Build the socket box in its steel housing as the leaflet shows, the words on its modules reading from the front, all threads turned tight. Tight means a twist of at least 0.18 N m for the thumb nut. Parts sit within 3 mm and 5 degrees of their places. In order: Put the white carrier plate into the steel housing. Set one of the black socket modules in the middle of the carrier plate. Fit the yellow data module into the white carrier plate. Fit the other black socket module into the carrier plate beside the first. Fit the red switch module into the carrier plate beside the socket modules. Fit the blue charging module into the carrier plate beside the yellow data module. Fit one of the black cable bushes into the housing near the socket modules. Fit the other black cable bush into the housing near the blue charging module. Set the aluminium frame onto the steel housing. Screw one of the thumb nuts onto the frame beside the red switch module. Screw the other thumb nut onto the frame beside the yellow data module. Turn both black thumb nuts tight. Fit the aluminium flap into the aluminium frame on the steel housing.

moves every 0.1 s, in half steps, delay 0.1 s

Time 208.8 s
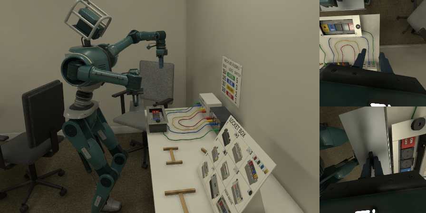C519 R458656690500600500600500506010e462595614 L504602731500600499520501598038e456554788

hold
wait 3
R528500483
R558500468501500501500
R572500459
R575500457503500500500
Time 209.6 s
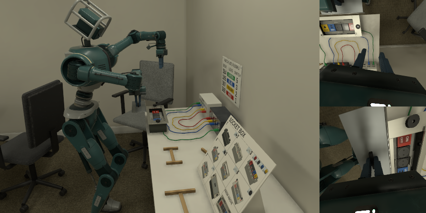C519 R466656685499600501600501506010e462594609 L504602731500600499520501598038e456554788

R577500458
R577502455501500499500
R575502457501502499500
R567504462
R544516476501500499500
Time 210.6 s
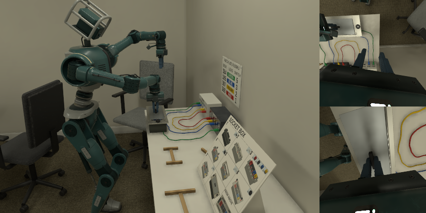C519 R490662671500600503600500505010e460596601 L504602731500600499520501598038e456554788

R500504494501498501500
R501504493
R501506493497498500500
R501508496494498500500
R501512496493500501500
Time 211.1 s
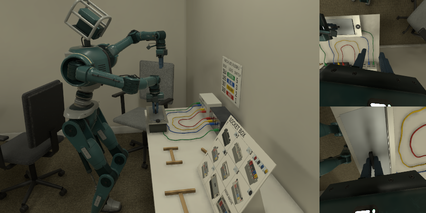C519 R490662670500600504600500506010e460596600 L504602731500600499520501598038e456554788

R504512499494500500500
hold
R504508499
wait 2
R504504499
R504502499499500499516
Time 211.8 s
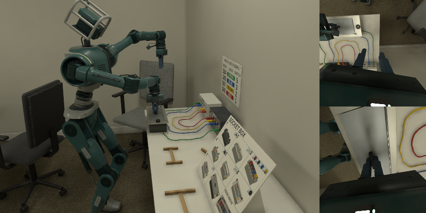C519 R490664670499600501600501506010e460596602 L503602731500600499520501598038e456554788

hold
hold
hold
hold
hold
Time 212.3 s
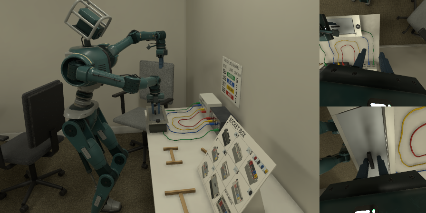C519 R491664670500600500600500506025e460596602 L504602731500600499520501598038e456554788

hold
R496472507
R491440514
R483422528
R471420542
R470418549
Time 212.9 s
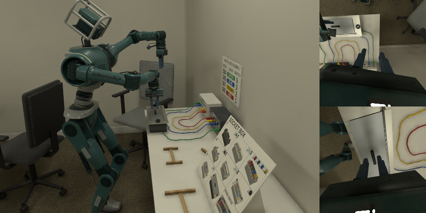C519 R487651674500600500600500506026e462589605 L504602731500600499520501598038e456554788

R469418551
R467420549
R469422548
R474432539
R480448531
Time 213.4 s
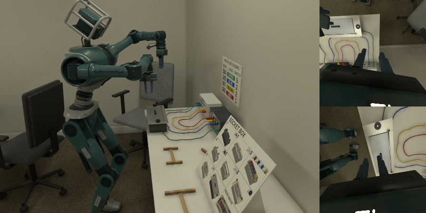C519 R479629688500600500600500507026e464578615 L504602731500600499520501598038e456554788

R489472517
R497492506
R500500500
hold
hold
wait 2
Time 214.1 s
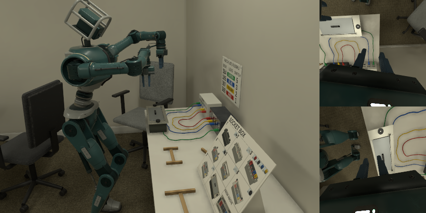C519 R477624691500600500600500507026e464576617 L504602731500600499520501598038e456554788

hold
R500500500500502500500
hold
hold
hold
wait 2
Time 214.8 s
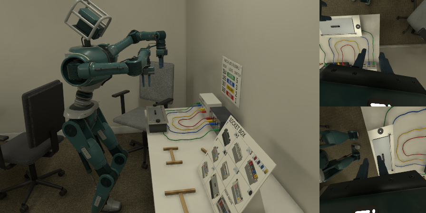C519 R477624691500600500600500506026e464576617 L504602731500600499520501598038e456554788

hold
hold
hold
hold
hold
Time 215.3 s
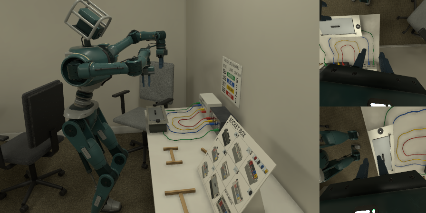C519 R477624691500600500600500506026e464576617 L504602731500600499520501598038e456554788

done
